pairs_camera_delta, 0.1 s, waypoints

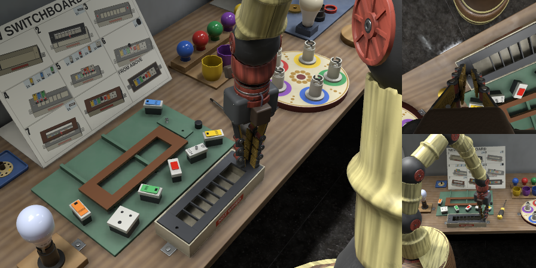R 93 48 961, 1 73 69, -90 31 -32, 14. Camera 1533, -1 -73 -68

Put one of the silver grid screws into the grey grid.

position x=+2 y=-1 z=+1 rotation rx=-0.5 ry=-18.1 rz=-16.6 grip=+1
